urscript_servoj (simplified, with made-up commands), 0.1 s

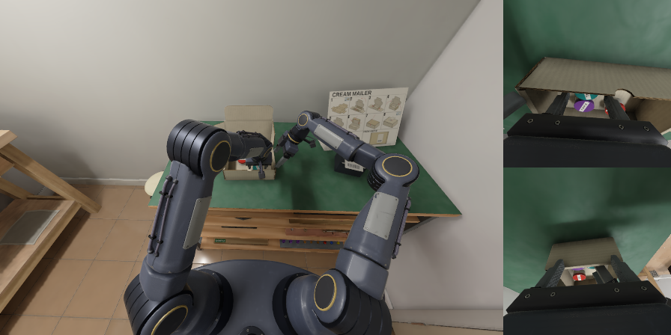R joints 23 64 59 64 -46 75 -62, 600 -100 84, -2 44 -90, -100 -1 1, 89. L joints -39 55 -19 83 -21 36 45, 577 -9 42, 36 2 -93, -5 100 0, 65. Torso joints 465. Base. Camera 49 1 655, 65 2 -76, 3 -100 0
right: servoj([0.3976, 1.1085, 1.0376, 1.1245, -0.8072, 1.3157, -1.0802])
right: rq_move(48)
left: servoj([-0.6792, 0.9576, -0.3351, 1.4432, -0.3740, 0.6335, 0.7790])
left: rq_move(103)
set_torso([0.465])
set_base([0.000, 0.000, 0.0000])

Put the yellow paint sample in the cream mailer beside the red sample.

right: servoj([0.4007, 1.1127, 1.0239, 1.1444, -0.8291, 1.2884, -1.0744])
right: rq_move(47)
left: servoj([-0.7088, 0.8706, -0.3420, 1.4634, -0.3691, 0.7079, 0.7752])
set_base([0.000, 0.000, 0.0003])
